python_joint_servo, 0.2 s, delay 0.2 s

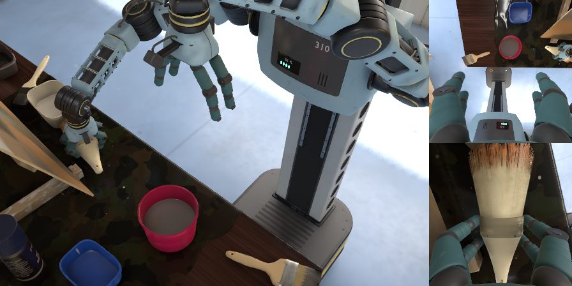R joints 60 60 -74 74 -113 84 35, 491 -467 35, -8 -22 -97, -95 33 0, 63, tips 19 -38 131, 19 41 131, -19 36 131, -19 -33 131. L joints 140 -15 -130 31 -24 110 -50, 475 -28 494, 0 0 -100, 0 -100 0, 112, tips 19 66 131, 19 -66 131, -19 -66 131, -19 66 131. Torso joints 656. Camera 870 358 985, -50 -43 -75, -65 76 0
right.servo_j([1.043, 1.049, -1.285, 1.299, -1.970, 1.459, 0.604])
right.gripper.move(0.063)
right.move_thumb(0.019, -0.038, 0.131)
right.move_index(0.019, 0.041, 0.131)
right.move_middle(-0.019, 0.036, 0.131)
right.move_ring(-0.019, -0.033, 0.131)
left.servo_j([2.435, -0.262, -2.261, 0.540, -0.411, 1.914, -0.871])
left.gripper.move(0.112)
left.move_thumb(0.019, 0.066, 0.131)
left.move_index(0.019, -0.066, 0.131)
left.move_middle(-0.019, -0.066, 0.131)
left.move_ring(-0.019, 0.066, 0.131)
torso.move(0.656)

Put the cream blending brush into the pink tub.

right.servo_j([1.129, 1.107, -1.217, 1.448, -1.890, 1.605, 0.637])
right.gripper.move(0.048)
right.move_thumb(0.019, -0.020, 0.128)
right.move_index(0.019, 0.014, 0.126)
right.move_middle(-0.019, 0.009, 0.124)
right.move_ring(-0.019, -0.007, 0.124)
left.servo_j([2.437, -0.260, -2.261, 0.545, -0.410, 1.912, -0.870])
